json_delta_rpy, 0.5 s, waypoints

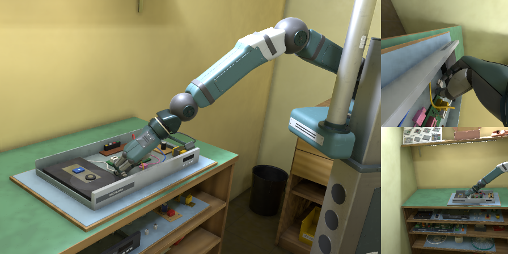R 8 759 30, 41 36 -84, -66 75 0, 14, tips 15 27 124, 15 67 125, 6 44 74. Base. Camera -882 891 490, 89 -31 -33, -29 -95 10

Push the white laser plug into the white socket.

{"arm": {"position": {"x": 2.5, "y": 4.0, "z": -0.8}, "rotation": {"roll": 0.7, "pitch": -2.2, "yaw": 2.2}, "grip": 0.00, "thumb": {"thumb_x": 1.0, "thumb_y": 9.6, "thumb_z": -2.1}, "index": {"index_x": 1.1, "index_y": -8.9, "index_z": -2.1}, "middle": {"middle_x": 0.0, "middle_y": 0.0, "middle_z": -3.0}}}
